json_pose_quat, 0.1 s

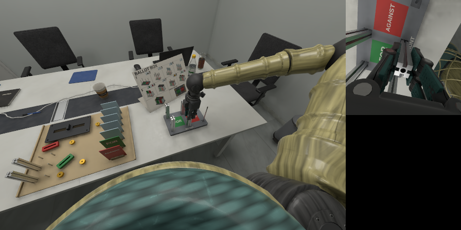R 550 -240 131, 1 0 -100, -100 -7 -1, 21. Base. Head -15 51. Camera 124 -21 710, 61 -16 -78, -26 -97 0
{"arm": {"position": [0.550, -0.240, 0.131], "rotation": [0.003, -0.731, 0.682, -0.001], "gripper": 0.021}, "base": [0.000, 0.000, 0.000], "head": [-0.260, 0.890]}

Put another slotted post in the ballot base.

{"arm": {"position": [0.551, -0.240, 0.121], "gripper": 0.000}, "base": [0.000, 0.000, -0.001], "head": [-0.259, 0.890]}
